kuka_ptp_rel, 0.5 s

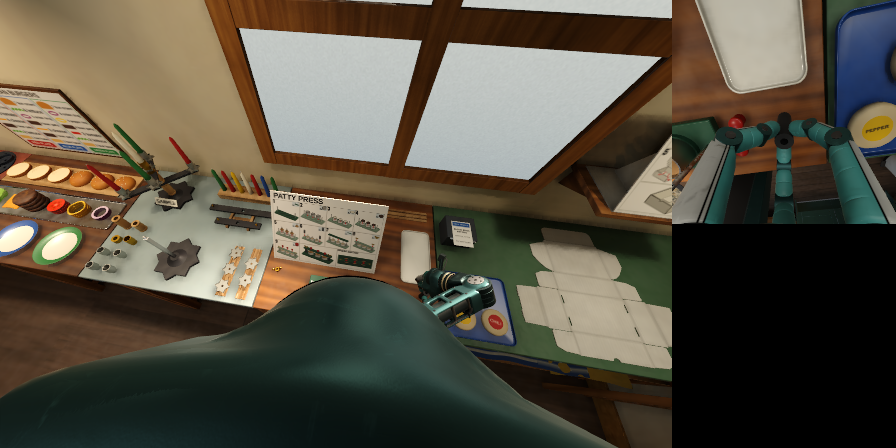R joints 56 17 76 39 -102 79, 347 -273 71, 0 0 -100, -64 -77 0, 16, tips 0 -14 152, 14 8 152, -16 9 151. Torso joints 828. Base. Camera 97 10 887, 50 9 -86, 17 -99 0

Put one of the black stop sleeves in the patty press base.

PTP_REL {A1 -4.13, A2 -12.65, A3 32.00, A4 3.09, A5 -5.86, A6 23.88}
GRIP(1.5)
